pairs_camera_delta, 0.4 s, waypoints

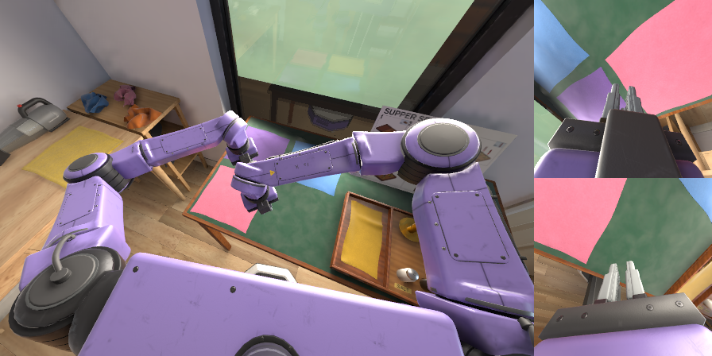R -5 99 595, 17 47 87, 92 -38 3, 15. L -67 -43 685, 17 47 87, -92 38 -3, 15. Base. Head 10 58. Camera 689, 0 -53 -85

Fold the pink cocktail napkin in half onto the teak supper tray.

R: position x=-4 y=-6 z=+6 rotation rx=-1.0 ry=-3.4 rz=-3.5 grip=+32 | L: position x=-15 y=+2 z=+1 rotation rx=-1.0 ry=-3.4 rz=-3.5 grip=+32 | base forward=+0 left=+0 turn_left=+0.0 | head pan=-0.1 tilt=+0.0
